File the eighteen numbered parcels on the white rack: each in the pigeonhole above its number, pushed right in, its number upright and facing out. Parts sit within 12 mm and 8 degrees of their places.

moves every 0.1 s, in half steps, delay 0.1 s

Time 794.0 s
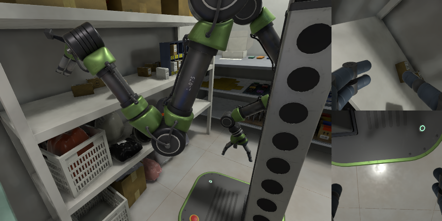C524 R598670448500600500415500553126t500425646i512574647m488574647e640558426 L411522410428551547505436577044t500531645i512470647m488470647e501574360

B524431469
B525429468
B525427467
B526427467
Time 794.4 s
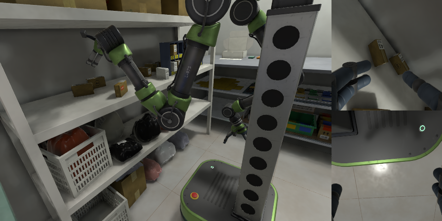C524 R609670475500600500420500560126t500425646i512574647m488574647e649558449 L420522454432551553512436576044t500531645i512470647m488470647e505574396

B526427467
B526428467
B525428468
B524430469
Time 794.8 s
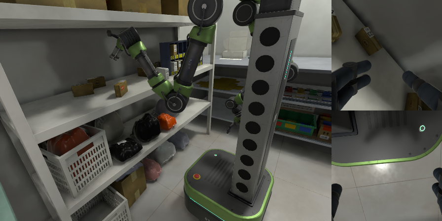C524 R624670503500600500426500567126t500425646i512574647m488574647e661558473 L433522500438551560519436575044t500531645i512470647m488470647e512574434

B523433470
B522436470
B522439472
B521443474
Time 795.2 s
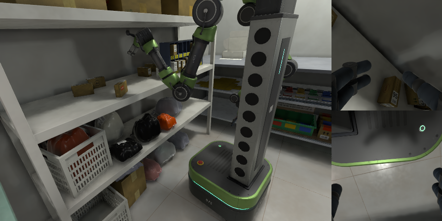C524 R640670526500600500432500573126t500425646i512574647m488574647e674558494 L449522540443551565526436573044t500531645i512470647m488470647e523574468

B519448477
B517453479
B515458481
B513464483
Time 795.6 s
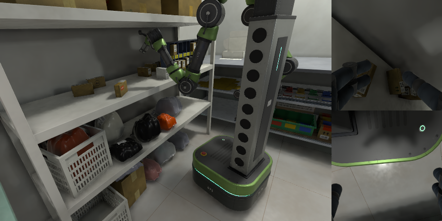C524 R653671544500600500437500578126t500425646i512574647m488574647e685558510 L464522570447551568530436571044t500531645i512470647m488470647e533574494

B511470486
B509477490
B507483493
B504490495
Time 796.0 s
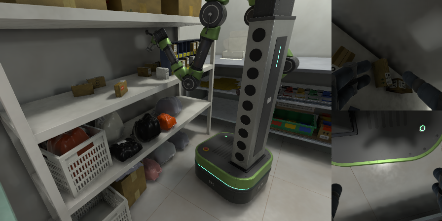C524 R660671552500600500440500580126t500425646i512574647m488574647e693558518 L472522585450551570533436570044t500531645i512470647m488470647e539574509

hold
hold
hold
hold
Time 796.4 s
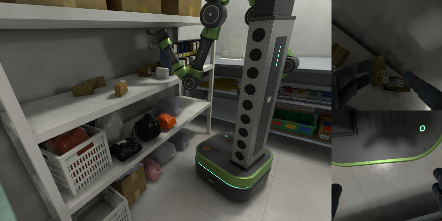C524 R662670554500600500440500580126t500425646i512574647m488574647e694558520 L474522589450551570533436569044t500531645i512470647m488470647e541574512

hold
L500500500
L493504492497494500500
L483510480493488498500
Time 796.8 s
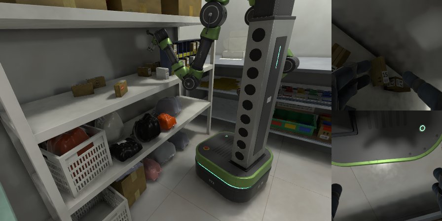C524 R662670554500600500440500580126t500425646i512574647m488574647e694558520 L474522588450551570533436569044t500531645i512470647m488470647e541574512

L468520464487476498500
L452528449482466497500
L440536435476456497500
L435540426473450497500
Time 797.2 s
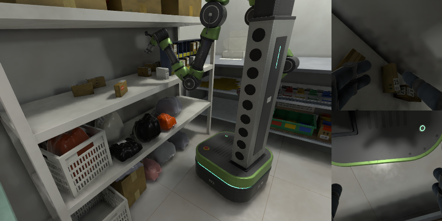C524 R662670554500600500440500580126t500425646i512574647m488574647e694558520 L469525583444555561524440576044t500531645i512470647m488470647e541574512

L437540417470446497500
L442538413470444497500
L448534405469442498500
L454532399470440500500
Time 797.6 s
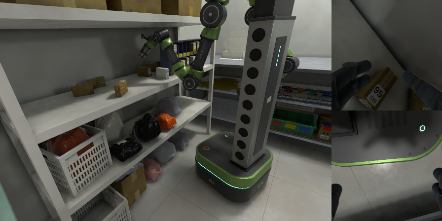C524 R662670554500600500440500580126t500425646i512574647m488574647e694558520 L457533568430565529495455589044t500531645i512470647m488470647e541574512

L460528388469436501500
L465528382466432501500
L468528373464428502500
L469530368463426500500
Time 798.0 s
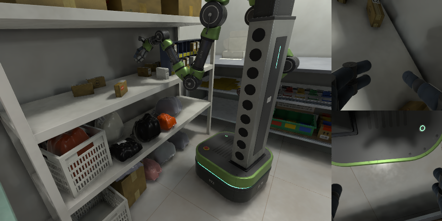C524 R662670554500600500440500580126t500425646i512574647m488574647e694558520 L450537551426567495466469589044t500531645i512470647m488470647e542574512

L470530364462424502500
L472528362462424502500
L473530364460424503500
L475530365462426502500
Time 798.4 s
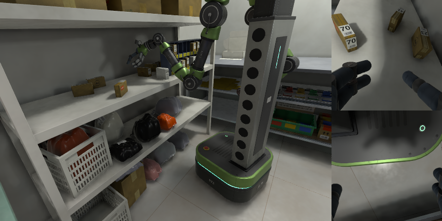C524 R662670554500600500440500580126t500425646i512574647m488574647e694558520 L444543524440560447428488568044t500531645i512470647m488470647e542574512

L477534371463428503500
L478534381464434502500
L482536401470444502500
L485532420474454501500
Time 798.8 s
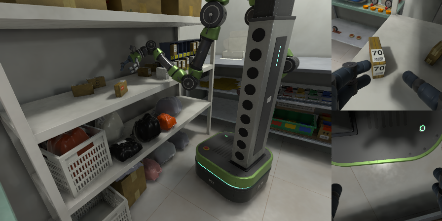C524 R662670554500600500440500580126t500425646i512574647m488574647e694558520 L441548502468544416406498535044t500531645i512470647m488470647e539574512

L489526443482466500500
L494518460487478501500
L498512480493488501500
hold
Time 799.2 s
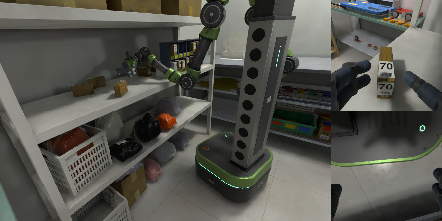C524 R662670554500600500440500580126t500425646i512574647m488574647e694558520 L439553492485535408401500516044t500531645i512470647m488470647e536572511

hold
L502498499
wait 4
L502498499
hold
hold
L498512494500496500500
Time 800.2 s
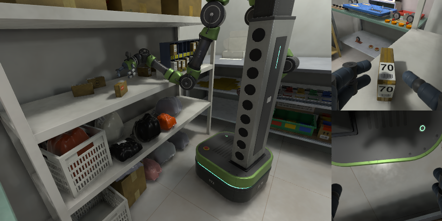C524 R662670554500600500440500580126t500425646i512574647m488574647e694558520 L439553491486534407401500515044t500531645i512470647m488470647e536572511

L495526488500494500500
L495540486
L497548484
L498546486
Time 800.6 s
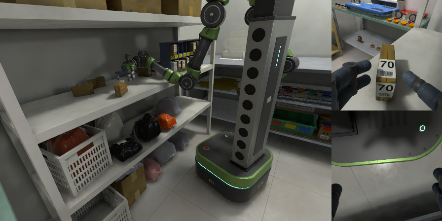C524 R662670554500600500440500580126t500425646i512574647m488574647e694558520 L439557490489534407401500512044t500531645i512470647m488470647e536573511

L499540487
L501526492
hold
hold
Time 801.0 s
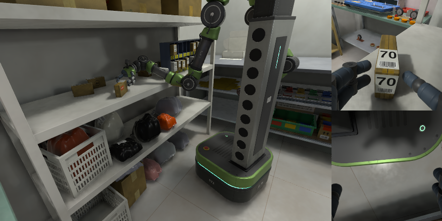C524 R662670554500600500440500580126t500425646i512574647m488574647e694558520 L438564488489534407401500512044t500531645i512470647m488470647e538573509

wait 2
Lt500495500i500505500m500505500
hold
Li500505500m500505500
Lt500496500i500505500m500505500
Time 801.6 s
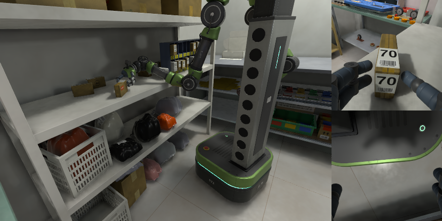C524 R662670554500600500440500580126t500425646i512574647m488574647e694558520 L438564488489534407401500512038t500528645i512473647m488473647e538574509

Lt500496500i500505500m500505500
Lt500496500i500505500m500505500
Lt500496500i500505500m500506500
Lt500498499i500501499m500502499
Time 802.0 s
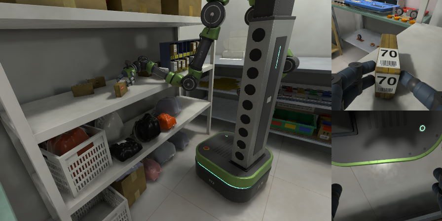C524 R662670554500600500440500580126t500425646i512574647m488574647e694558520 L438564488489534407401500512030t500524645i512478647m488477647e538574509

Lt500495498i500504498m500504498
Lt500491497i500506498m500507497
Lt500490497i500507498
hold
Lm500507498
hold
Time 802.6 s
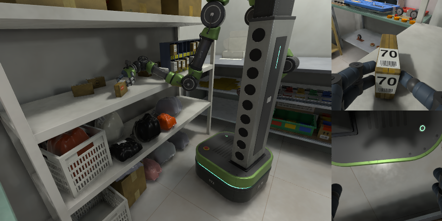C524 R662670554500600500440500580126t500425646i512574647m488574647e694558520 L438564488489534407401500512028t500523645i512478646m488478646e538574509

hold
L503482500
L504466502
L515450508501504502500
L530448516503510500500
L560444532503520500500
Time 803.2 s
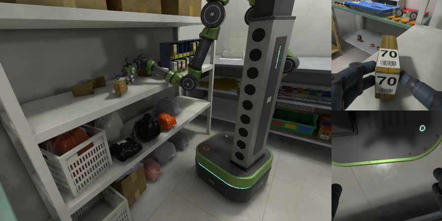C524 R662670554500600500440500580126t500425646i512574647m488574647e694558520 L439560488488534407401500513028t500523645i512478646m488478646e538573509

L589444550503526500500
L616448568501530502500
L631456579500530503500
L636468585498530504500
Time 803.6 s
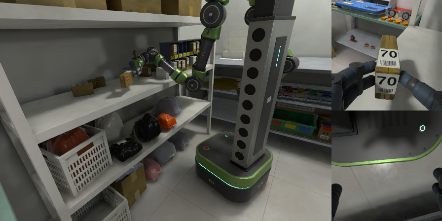C524 R662670554500600500440500580126t500425646i512574647m488574647e694558520 L451551496476536410403499526028t500523645i512478646m488478646e547576508

L633476585495528504500
L620484578494524505500
L605490570494520505500
L594494564494516505500
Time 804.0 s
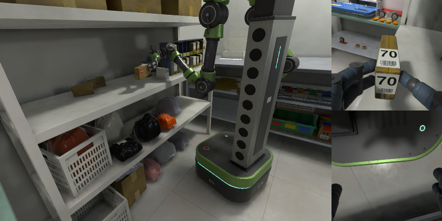C524 R662670554500600500440500580126t500425646i512574647m488574647e694558520 L473546510459534415410498543028t500523645i512478646m488478646e562578502

L590496562494516502500
L595496568493518504500
L606498575493520504500
L613500579493524504500
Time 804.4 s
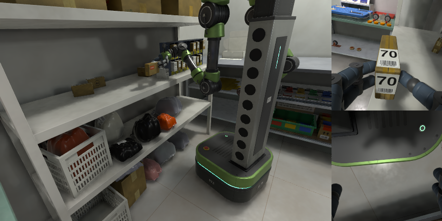C524 R662670554500600500440500580126t500425646i512574647m488574647e694558520 L488545521449530419415497552028t500523645i512478646m488478646e567578496

L615502580493528504500
L617506578494534502500
L618508577496538501500
L624510577497546497500
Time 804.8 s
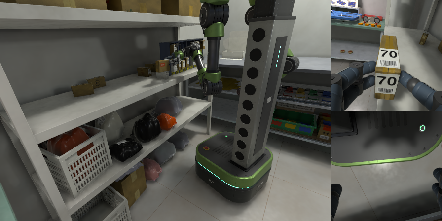C524 R662670554500600500440500580126t500425646i512574647m488574647e694558520 L507545534436525427425498566028t500523645i512478646m488478646e567578492

L627512577498552494500
L627514577499558493500
L624514577501562492500
L622516581501568492500
